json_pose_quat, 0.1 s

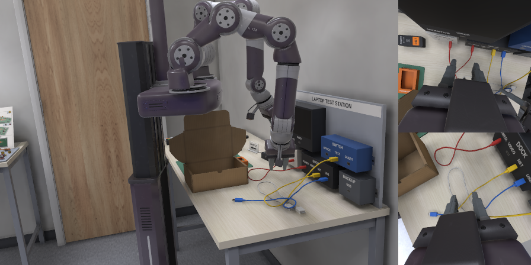R 341 -60 119, -2 58 -82, 100 4 0, 36. L 376 125 203, 43 17 -89, 34 -94 -1, 39. Base. Camera 219 -1294 540, -12 97 -22, 99 11 -7
{"right": {"position": [0.341, -0.060, 0.119], "rotation": [0.219, -0.662, -0.686, -0.209], "gripper": 0.036}, "left": {"position": [0.376, 0.125, 0.203], "rotation": [0.047, -0.957, -0.167, -0.233], "gripper": 0.039}, "base": [0.000, 0.000, 0.000]}

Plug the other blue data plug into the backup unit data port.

{"right": {"position": [0.315, -0.067, 0.118], "rotation": [0.244, -0.573, -0.761, -0.180], "gripper": 0.039}, "left": {"rotation": [0.046, -0.957, -0.167, -0.233]}}
